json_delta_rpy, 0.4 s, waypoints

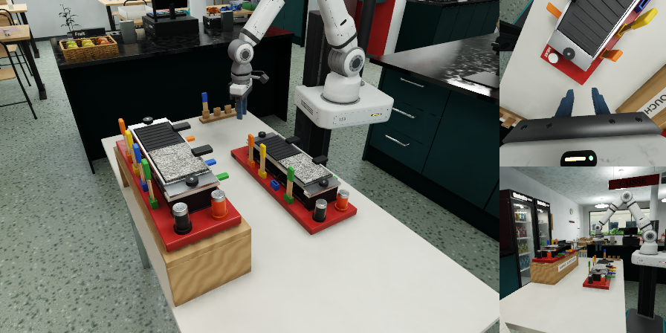R 145 -454 201, 1 0 -100, 83 -56 0, 34. Base. Camera 1233 -729 719, -80 22 -56, 27 96 0

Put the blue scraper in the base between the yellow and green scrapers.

{"arm": {"position": {"x": -156.8, "y": -33.4, "z": -8.1}, "rotation": {"roll": -0.3, "pitch": 0.3, "yaw": 19.7}}, "base": {"forward": 0.2, "left": 0.0, "turn_left": 0.0}}
